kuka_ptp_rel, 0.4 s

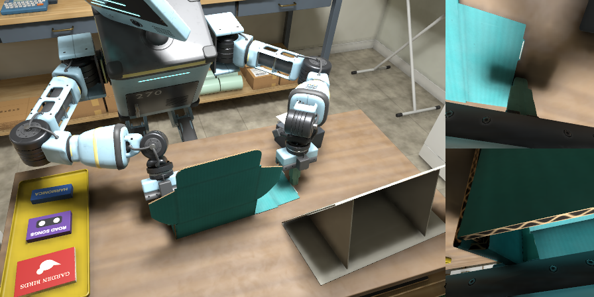R joints 122 29 -90 105 52 -81 78, 615 -100 27, 58 0 -81, 0 100 0, 10. L joints 119 47 -81 92 81 -91 45, 592 286 13, 11 2 -99, -1 100 1, 0. Torso joints 282. Base. Camera 1186 -169 815, -68 26 -68, 34 94 1

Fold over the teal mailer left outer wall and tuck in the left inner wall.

R: PTP_REL {A1 -0.01, A2 0.13, A3 0.01, A4 0.08, A5 -0.01, A6 0.05, A7 -0.03}
R: GRIP(9.1)
L: PTP_REL {A1 0.51, A2 -0.43, A3 1.05, A4 0.03, A5 1.19, A6 -0.67, A7 0.34}
L: GRIP(0.1)
